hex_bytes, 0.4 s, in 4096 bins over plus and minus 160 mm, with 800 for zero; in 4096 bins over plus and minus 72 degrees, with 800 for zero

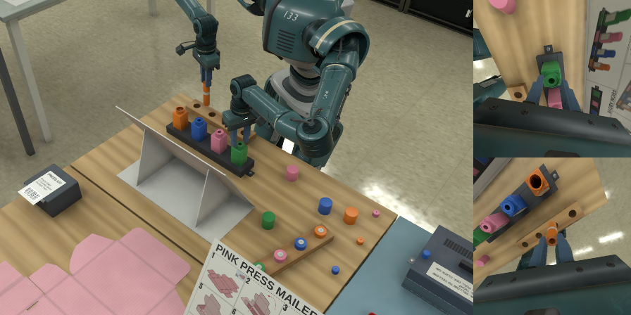R -62 1018 1408, 1 100 -1, -48 1 87, 21. L 54 1080 1180, 0 100 -3, -87 -1 -48, 33. Base. Camera 2050, 3 70 71, 100 -4 0

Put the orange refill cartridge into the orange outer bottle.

C017756267F980D801FF296984775C8028037BC8BD800800800
